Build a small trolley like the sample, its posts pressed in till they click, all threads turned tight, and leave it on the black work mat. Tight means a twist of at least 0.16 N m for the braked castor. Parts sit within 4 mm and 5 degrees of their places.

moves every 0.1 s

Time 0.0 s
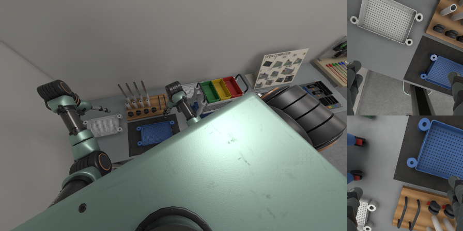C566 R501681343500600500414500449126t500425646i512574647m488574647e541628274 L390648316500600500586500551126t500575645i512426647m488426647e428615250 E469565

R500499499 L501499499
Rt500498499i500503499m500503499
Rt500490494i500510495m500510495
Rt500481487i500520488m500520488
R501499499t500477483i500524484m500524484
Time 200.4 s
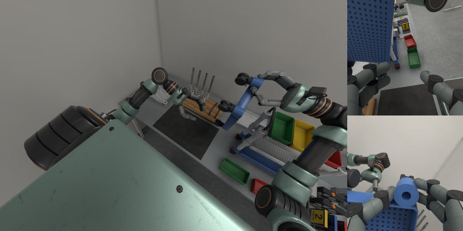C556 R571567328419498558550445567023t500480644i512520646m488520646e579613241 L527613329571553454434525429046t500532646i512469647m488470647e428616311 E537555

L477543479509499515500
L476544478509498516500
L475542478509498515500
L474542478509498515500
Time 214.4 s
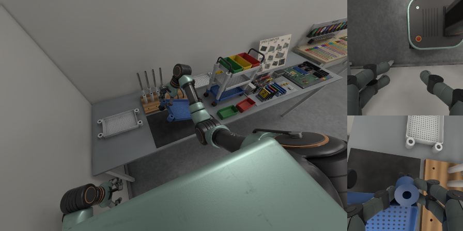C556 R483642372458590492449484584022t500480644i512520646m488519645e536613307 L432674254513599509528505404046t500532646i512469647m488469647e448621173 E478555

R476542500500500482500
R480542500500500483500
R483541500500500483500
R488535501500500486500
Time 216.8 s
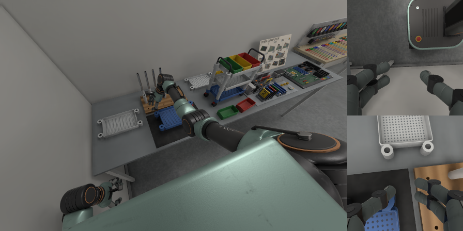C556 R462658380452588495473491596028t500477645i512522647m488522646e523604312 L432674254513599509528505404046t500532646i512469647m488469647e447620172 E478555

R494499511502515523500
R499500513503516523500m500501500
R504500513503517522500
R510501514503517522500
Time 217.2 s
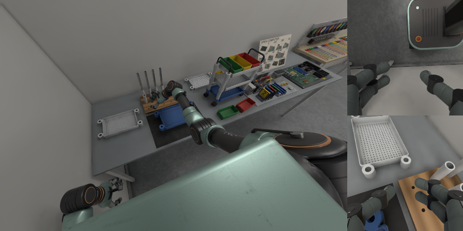C556 R461658385430571509496483598029t500476645i512523647m488523647e532612307 L432674254513599509528505404046t500532646i512469647m488469647e447621173 E478555

R515500514503518521500
R522497515502518521500
R529494516502519521500
R536490518501520521500
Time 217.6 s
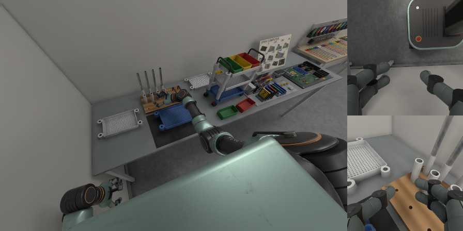C556 R469657393418548531526483595029t500476645i512523647m488523647e543620300 L432674254513599509528505404046t500532646i512469647m488469647e447621173 E478555

R540487518500520521500
R540485517500519520500
R537485515500518517500
R531487512499515514500
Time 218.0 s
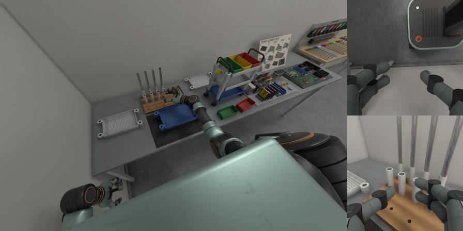C556 R486650401420524555556496583029t500476645i512523647m488523647e555624294 L432674254513599509528505404046t500532646i512469647m488469647e447621173 E478555

R522490508499510510500
R511494504500506506500
R504497502
hold
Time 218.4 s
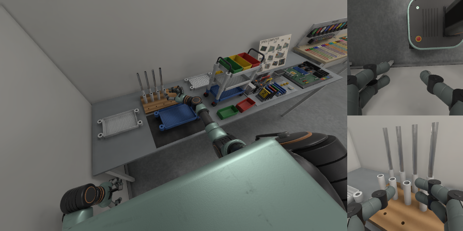C556 R491649403423518561562501578029t500476645i512523647m488523647e558624292 L432674254513599509528505404046t500532646i512469647m488469647e447621173 E478555

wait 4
R500500499
hold
hold
hold
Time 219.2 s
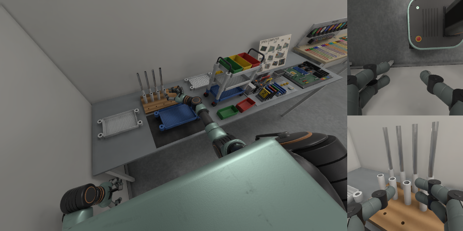C556 R491649403423518561562501578029t500476645i512523647m488523647e558624293 L432674254513599509528505404046t500532646i512469647m488469647e447621173 E478555

B504499500
B515496500
B531492501
B545488501
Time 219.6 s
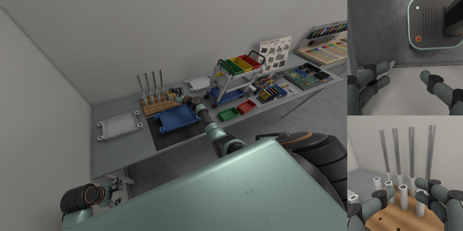C555 R490648405423517561562500578029t500476645i512523647m488523647e558624293 L432674256513599510528506404046t500532646i512469647m488469647e447621173 E478555

B552486501
B554486501
B545488501
B531492501
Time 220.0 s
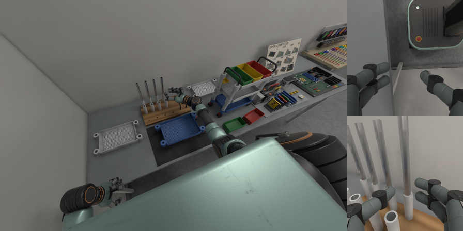C556 R491650402423518561562501578029t500476645i512523647m488523647e558624288 L432674253513599509528505404046t500532646i512469647m488469647e448620168 E478555

B514496500
hold
hold
hold
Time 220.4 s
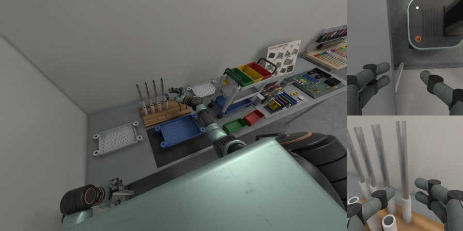C556 R491648403423518561562500578029t500476645i512523647m488523647e558625293 L432674254513599510528506404046t500532646i512469647m488469647e447620173 E478555

hold
hold
hold
hold
